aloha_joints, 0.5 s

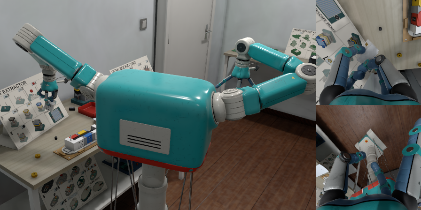R joints 86 77 -55 122 112 -101 -112, 351 -273 360, 0 0 -100, -100 0 0, 19, tips 0 -16 123, 93 0 111, 0 16 123, -96 0 108. L joints 33 131 -72 114 -68 47 -89, 210 639 204, 3 10 -99, 19 -98 -9, 0, tips 0 -18 98, 17 0 124, 0 -19 87, -16 0 124. Torso joints 493. Base. Camera -1089 -345 912, 87 27 -41, 32 -95 4
[0.573, 2.293, -1.263, 1.986, -1.184, 0.826, -1.545, 0.00, 0.000, -0.018, 0.098, 0.017, 0.000, 0.124, 0.000, -0.019, 0.087, -0.016, 0.000, 0.124, 1.501, 1.345, -0.967, 2.132, 1.961, -1.765, -1.962, 0.15, 0.000, -0.016, 0.123, 0.093, 0.000, 0.111, 0.000, 0.016, 0.123, -0.096, 0.000, 0.108, 0.493, 0.000, 0.000, 0.000]

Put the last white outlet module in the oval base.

[0.573, 2.293, -1.262, 1.986, -1.184, 0.826, -1.545, 0.00, 0.000, -0.022, 0.090, 0.011, 0.000, 0.121, 0.000, -0.019, 0.091, -0.009, 0.000, 0.121, 1.501, 1.346, -0.967, 2.132, 1.962, -1.765, -1.963, 0.15, 0.000, -0.016, 0.123, 0.096, 0.000, 0.108, 0.000, 0.016, 0.123, -0.096, 0.000, 0.109, 0.493, -0.005, 0.000, -0.008]
